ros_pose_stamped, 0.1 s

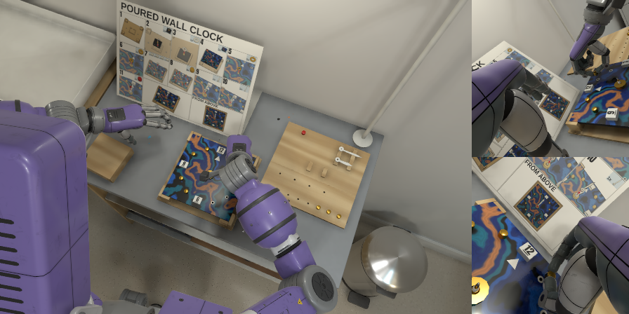R 544 -123 44, 7 2 -100, 97 24 7, 1, tips 17 34 107, 19 56 108, 6 44 67, -10 41 60. L 512 100 138, 21 -31 -93, -53 76 -37, 96, tips 15 9 124, 21 -102 125, 4 -102 125, -12 -103 122. Base. Camera 152 -238 1033, 37 11 -92, 28 -96 0
right_pose: {position: {x: 0.5443, y: -0.1229, z: 0.0437}, orientation: {x: 0.617, y: 0.786, z: 0.027, w: 0.022}}
right_gripper: {position: 0.0015}
right_thumb: {thumb_x: 0.0174, thumb_y: 0.0337, thumb_z: 0.1066}
right_index: {index_x: 0.0186, index_y: 0.0561, index_z: 0.1085}
right_middle: {middle_x: 0.0064, middle_y: 0.0442, middle_z: 0.0669}
right_ring: {ring_x: -0.0096, ring_y: 0.0412, ring_z: 0.0595}
left_pose: {position: {x: 0.5118, y: 0.0999, z: 0.1384}, orientation: {x: -0.294, y: 0.937, z: -0.182, w: 0.057}}
left_gripper: {position: 0.0960}
left_thumb: {thumb_x: 0.0152, thumb_y: 0.0087, thumb_z: 0.1240}
left_index: {index_x: 0.0214, index_y: -0.1023, index_z: 0.1254}
left_middle: {middle_x: 0.0041, middle_y: -0.1022, middle_z: 0.1255}
left_ring: {ring_x: -0.0125, ring_y: -0.1029, ring_z: 0.1216}
base: {forward: 0.0000, left: 0.0000, turn_left: 0.000}

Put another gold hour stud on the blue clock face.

right_pose: {position: {x: 0.5447, y: -0.1194, z: 0.0409}, orientation: {x: 0.617, y: 0.786, z: 0.029, w: 0.023}}
right_gripper: {position: 0.0000}
right_thumb: {thumb_x: 0.0182, thumb_y: 0.0358, thumb_z: 0.1054}
right_index: {index_x: 0.0194, index_y: 0.0534, index_z: 0.1069}
right_middle: {middle_x: 0.0063, middle_y: 0.0443, middle_z: 0.0670}
right_ring: {ring_x: -0.0096, ring_y: 0.0407, ring_z: 0.0598}
left_pose: {position: {x: 0.5117, y: 0.0996, z: 0.1390}, orientation: {x: -0.294, y: 0.937, z: -0.182, w: 0.058}}
left_thumb: {thumb_x: 0.0152, thumb_y: 0.0084, thumb_z: 0.1244}
left_index: {index_x: 0.0214, index_y: -0.1022, index_z: 0.1256}
left_middle: {middle_x: 0.0041, middle_y: -0.1019, middle_z: 0.1255}
left_ring: {ring_x: -0.0125, ring_y: -0.1026, ring_z: 0.1216}
base: {forward: -0.0001, left: -0.0001, turn_left: 0.000}
